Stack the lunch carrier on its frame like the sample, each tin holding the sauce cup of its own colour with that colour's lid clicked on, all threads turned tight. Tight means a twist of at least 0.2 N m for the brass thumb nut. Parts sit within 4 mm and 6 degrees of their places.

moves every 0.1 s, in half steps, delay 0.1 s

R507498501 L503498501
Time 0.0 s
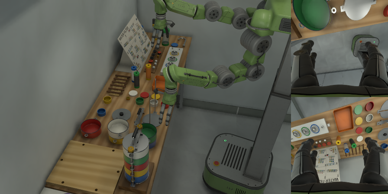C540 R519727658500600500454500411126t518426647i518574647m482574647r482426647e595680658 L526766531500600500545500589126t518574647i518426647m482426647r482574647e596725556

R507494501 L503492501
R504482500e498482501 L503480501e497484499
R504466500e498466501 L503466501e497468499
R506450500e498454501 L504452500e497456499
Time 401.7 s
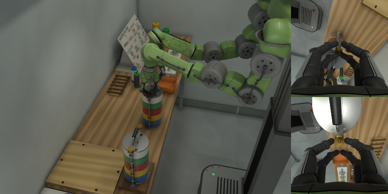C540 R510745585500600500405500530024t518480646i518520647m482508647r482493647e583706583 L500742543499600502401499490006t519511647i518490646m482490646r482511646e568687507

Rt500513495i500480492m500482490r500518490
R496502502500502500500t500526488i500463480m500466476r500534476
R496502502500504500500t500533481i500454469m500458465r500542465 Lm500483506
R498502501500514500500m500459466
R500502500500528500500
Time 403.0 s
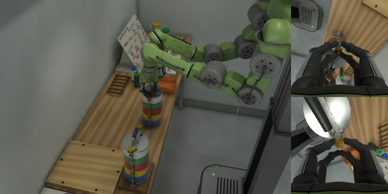C540 R511745583500600500422500563016t518484645i518516646m482505645r482496645e583708582 L500742543499600503400499490006t519511647i518490646m482489646r482510646e568687507

Rt500508497i500486495m500487494r500513494 Lt500508500i500491501m500473505r500524503
Rt500499500i500500501m500500501r500500501 Lt500512500i500487500m500466503r500531502
Ri500501500m500501500r500499500 Lm500464504r500511499
R500502506500502500500t500500499i500501499m500501499r500499499 Lm500463505r500495498
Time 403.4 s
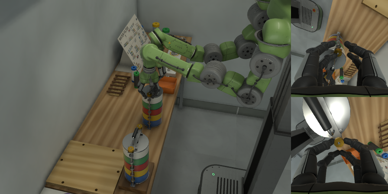C540 R511745584500600500423500563021t518480646i518518647m482507646r482494646e584708582 L499743543499600502401499490028t519522647i518479646m482485643r482535649e568687508

Rt500500499i500502499m500501499r500499499 Lm500462506r500490498
Rt500496500i500506500m500507500r500493500 Lm500461506r500492498
R502500504502498499500t500489501i500511501m500518501r500482501 L513528499m500459506r500496499
R501492502t500487501i500508501m500518501r500481501 L513516499m500459506e503516503
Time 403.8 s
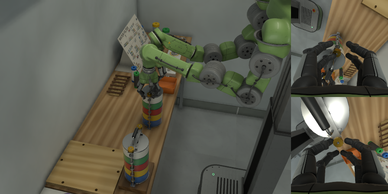C540 R511745584500600500423500564033t518475646i518524646m482515646r482486646e584708583 L499743543499600502401499490032t519524647i518476646m482483642r482525647e568687508

R503484501500496500500t500492501 L513502499m500459506e502516504
R503476501t500500501m500506500e498494501 L513492501e502508504
R503466503t500504500r500497500e494500500 L511486500e499502503
R506456510t500505500 L503460492m500515499
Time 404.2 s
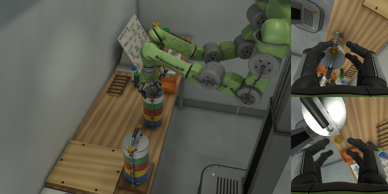C540 R511741584500600500422499562043t518469647i518528647m482527646r482473647e583706582 L500741543501600500401501490032t519524647i518476646m482444649r482524647e568689508

R514448522499498498500m500501500 L503448475m500529498
R531462548 L502462443m500527498
R544478575 L502480410m500515498e506516463
R554492594 L501492387e508532456
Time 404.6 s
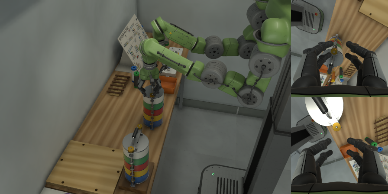C540 R516732595500600500421500562039t518472647i518528647m482528646r482472647e588698587 L500733531500600500401500490032t519524647i518476646m482473647r482524647e570687503

R555498601 L499498383e509524455
R544500586e517500521 L499500403e506512463
R532502561 L500502431e501512476
R517500532 L500500463e497510488
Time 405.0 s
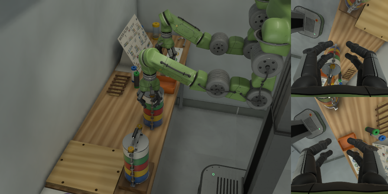C540 R525732613500600500421500562039t518472647i518528647m482528646r482472647e595697593 L499732511500600501401500490032t519524647i518476646m482476647r482524647e572691494

R506502510
hold
hold
R504498498
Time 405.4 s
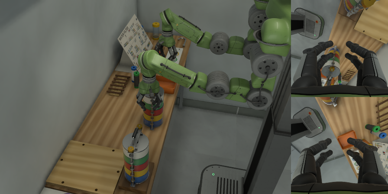C540 R526732614500600500421500562039t518472647i518528647m482528646r482472647e595697593 L499733509500600500401500489032t519524647i518476646m482476647r482524647e572692494

hold
hold
hold
hold
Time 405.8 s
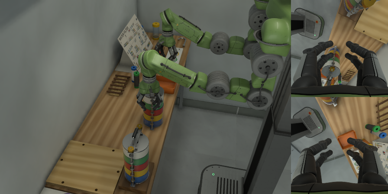C540 R526732614500600500421500562039t518472647i518528647m482528646r482472647e595697593 L499733509500600500401500489032t519524647i518476646m482476647r482524647e572692494

hold
hold
hold
hold
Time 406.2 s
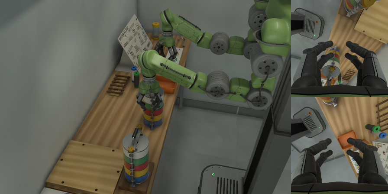C540 R526732614500600500421500562039t518472647i518528647m482528646r482472647e595697593 L499733509500600500401500489032t519524647i518476646m482476647r482524647e572692494

hold
hold
hold
hold
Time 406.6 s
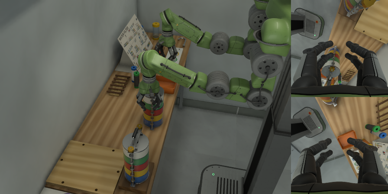C540 R526732614500600500421500562039t518472647i518528647m482528646r482472647e595697593 L499733509500600500401500489032t519524647i518476646m482476647r482524647e572692494

done
